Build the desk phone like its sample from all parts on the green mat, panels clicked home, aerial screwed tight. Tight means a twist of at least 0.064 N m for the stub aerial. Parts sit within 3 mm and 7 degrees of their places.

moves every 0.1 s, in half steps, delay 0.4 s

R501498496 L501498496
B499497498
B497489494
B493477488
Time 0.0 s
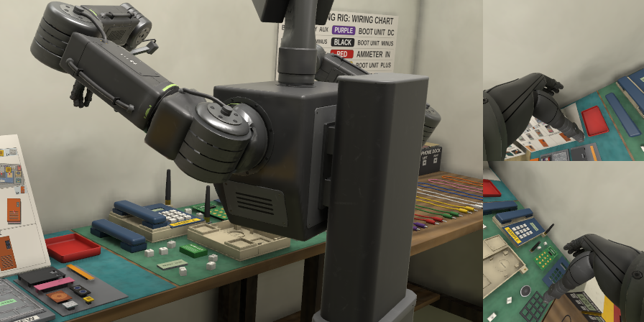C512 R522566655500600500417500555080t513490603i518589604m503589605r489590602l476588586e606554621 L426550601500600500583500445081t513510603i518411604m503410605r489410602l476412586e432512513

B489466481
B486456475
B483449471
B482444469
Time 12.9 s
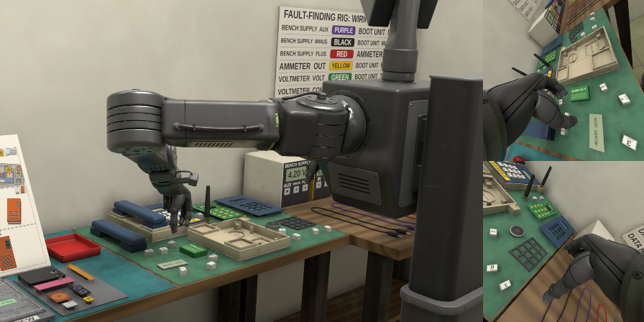C512 R563605674500600500419500559080t513490603i518589604m503590605r489590602l476588586e656547659 L473615595500600499465499406038t513483605i519433606m506433605r492466554l482467549e462543503

L512544512502516500500e500520535
L504528503
L502510498
hold
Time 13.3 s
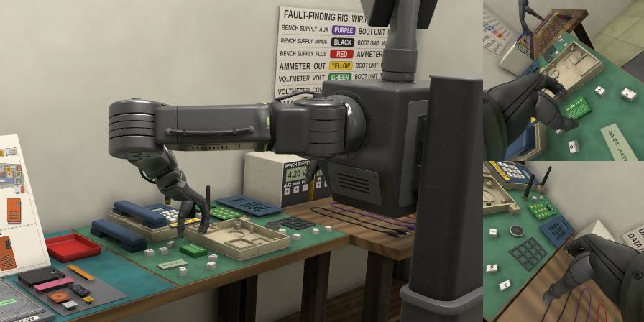C512 R563605675500600500419500559080t513490603i518589604m503590605r489590602l476588586e656547659 L479621603500600500429500430051t512492605i520428606m506429606r492466556l482467550e459549519

hold
hold
hold
hold
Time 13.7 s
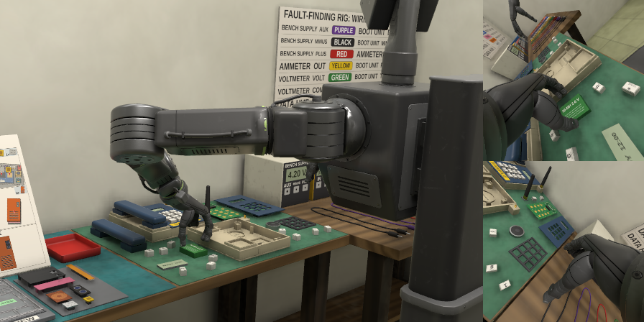C512 R563605675500600500419500559080t513490603i518589604m503590605r489590602l476588586e657548659 L480626605500600500426500432052t512492605i520428606m506429606r492466556l482467550e459552523

hold
L501498496
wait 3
L500510498
L498520498
L498528498
L498526498t500497500i500502500m500503500
L500520498498502500500t500495500i500504500m500505500
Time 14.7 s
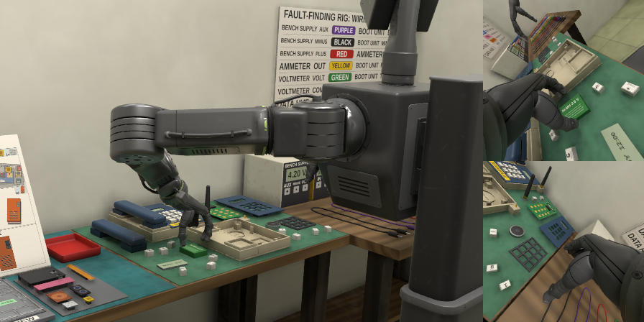C512 R563605675500600500419500559080t513490603i518589604m503590605r489590602l476588586e656548659 L480626604500600500426500432052t512493605i520428606m506429606r492466556l482467550e459552523

Li500504500m500505500
Lt500496500i500505500m500505500
L502500498t500496500i500505500m500501500
Lt500496500i500505500m500499500
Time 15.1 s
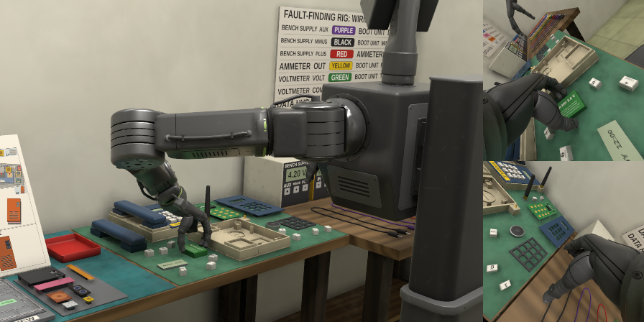C512 R563605674500600500419500559080t513490603i518589604m503590605r489590602l476588586e656548659 L480630604500600501426500432048t513491605i520429606m506432606r492466556l482467550e459554524

Lt500501500i500505500
Lt500499500i500501500m500502500
Lt501494499i500503499m500504499r500500499l500500499
Lt501488498i500504499m500506498r500500497l501500498
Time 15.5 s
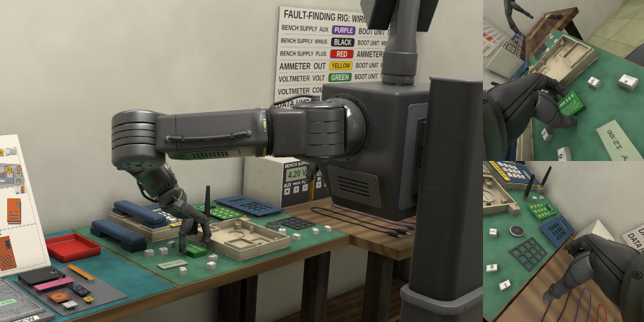C512 R563605675500600500419500559080t513490603i518589604m503590605r489590602l476588586e657548659 L480631604500600500426500433039t513487605i520435606m505436606r492466556l482467550e460555524

L500496498t501486497i500505499m500506498
L500478498r500500498l501500498
L502458498500498500500i499507499m499507499r500500498l501500498
L511436504500492500500t501488498r500500498
L525428509500482500500r500500498l500500498e498454491
